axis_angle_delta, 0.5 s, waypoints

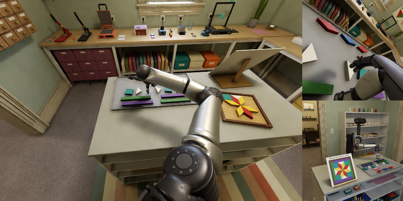R 453 -480 76, 0 0 -100, 25 -97 0, 60, tips 13 3 105, 20 75 105, 5 76 106, -8 34 55. Base. Head -50 47. Camera 101 -64 554, 44 -52 -73, -77 -64 0

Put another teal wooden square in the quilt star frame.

position: 13.7 6.5 -2.2; rotation: 0.00 -0.01 1.00 19.8; gripper: 6.0; thumb: 0.0 0.0 0.0; index: 0.0 0.0 0.0; middle: 0.0 0.0 0.0; ring: 0.0 0.0 -0.1
base: 0.0 0.0 0.0
